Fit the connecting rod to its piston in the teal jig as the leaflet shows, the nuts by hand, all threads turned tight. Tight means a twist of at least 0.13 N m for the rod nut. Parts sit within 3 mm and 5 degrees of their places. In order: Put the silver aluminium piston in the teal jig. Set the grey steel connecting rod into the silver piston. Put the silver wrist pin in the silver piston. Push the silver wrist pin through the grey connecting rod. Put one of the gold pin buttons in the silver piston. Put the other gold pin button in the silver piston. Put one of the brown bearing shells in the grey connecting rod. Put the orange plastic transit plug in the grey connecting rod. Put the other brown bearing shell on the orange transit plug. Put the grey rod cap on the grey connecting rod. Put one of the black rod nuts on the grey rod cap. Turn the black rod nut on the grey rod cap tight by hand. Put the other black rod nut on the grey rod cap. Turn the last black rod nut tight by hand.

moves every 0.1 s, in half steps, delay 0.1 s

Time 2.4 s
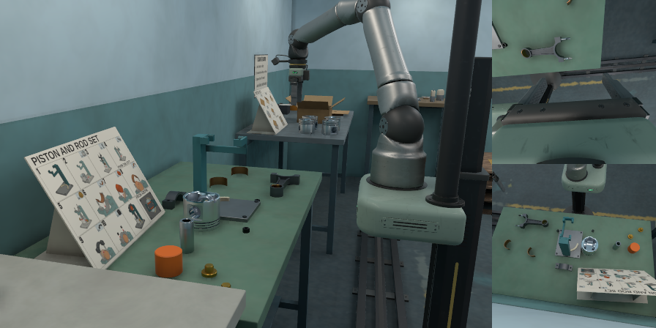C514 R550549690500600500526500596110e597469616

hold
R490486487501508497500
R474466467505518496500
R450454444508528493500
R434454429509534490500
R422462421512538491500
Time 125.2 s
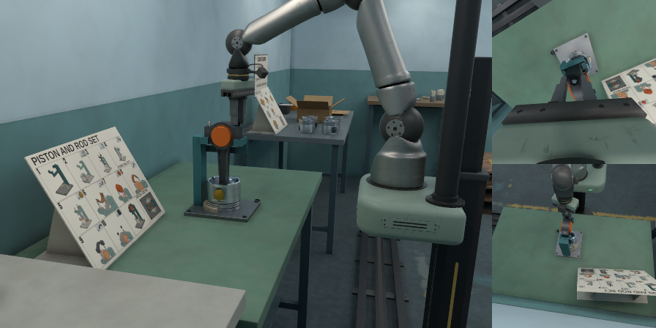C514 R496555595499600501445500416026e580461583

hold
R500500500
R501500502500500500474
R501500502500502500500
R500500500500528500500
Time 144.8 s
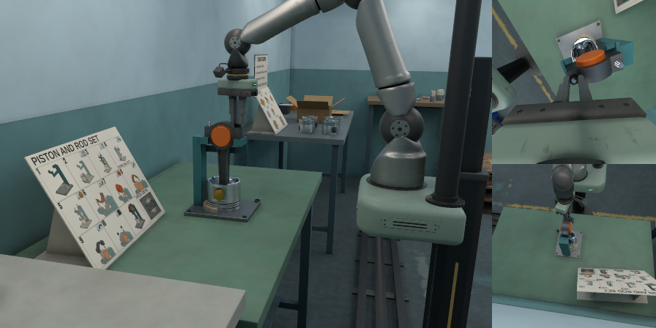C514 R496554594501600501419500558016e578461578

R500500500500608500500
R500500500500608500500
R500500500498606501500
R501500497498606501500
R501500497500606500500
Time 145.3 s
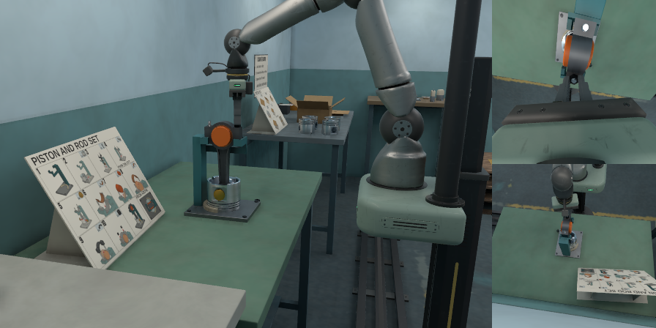C514 R496554595501600500509500600016e577461575

R499500498500608500500
R500500500498608501500
R500500500498606501500
R499500498498606501500
R499500498500608500500
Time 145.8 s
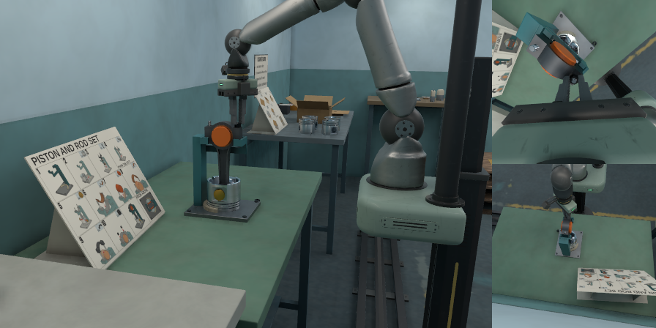C514 R496554594500600499590500544016e577461573

R499500498500608500500
R500500500500606500500
R500500500501600502500
R500500500501562502500
R500500500500522500500
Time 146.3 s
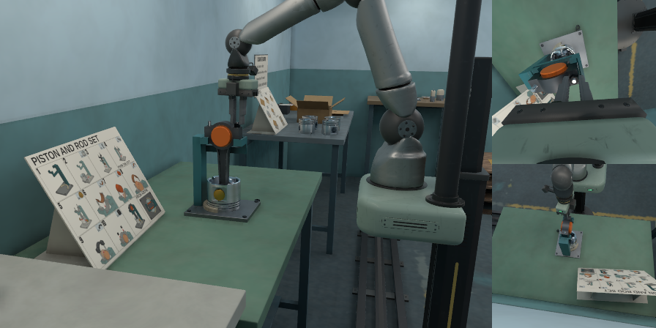C514 R496554594499600500588501452018e576461570

hold
hold
R501500502500502500510
hold
hold
hold
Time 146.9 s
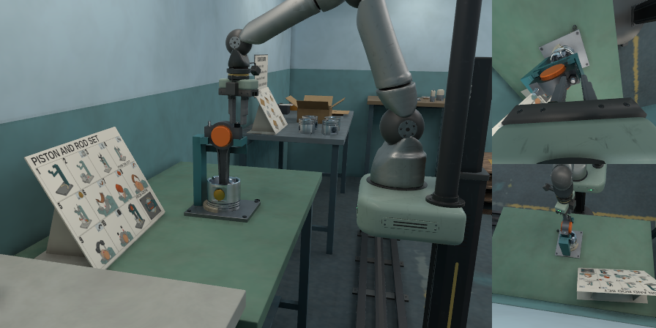C514 R496554594499600499586500448028e576461570

R498496501500498500500
R502472506500486500500
R510448513500468500500
R528456532501442502500
R541482551500418500500
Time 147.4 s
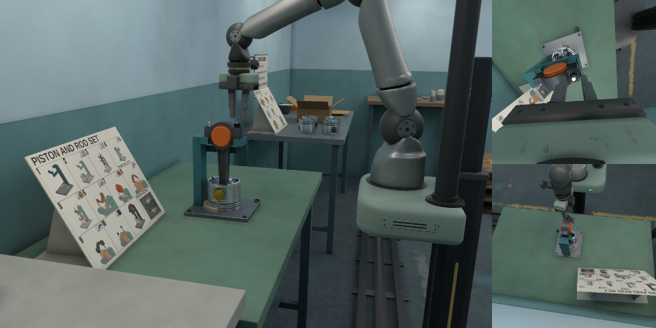C514 R497548596499600499591500459028e579460570

R546512557500406500500
R543540554500404500500
R537560546502404499500
R532570537502404499503
R525576531502404499500
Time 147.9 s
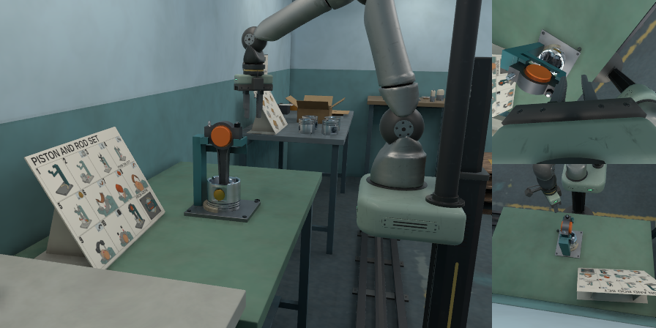C514 R508554610499600499591501542028e584459575

R518578525500406500500
R514582518500406500500
R511584513501404502500
R508584510503404501500
R505584507502404499500
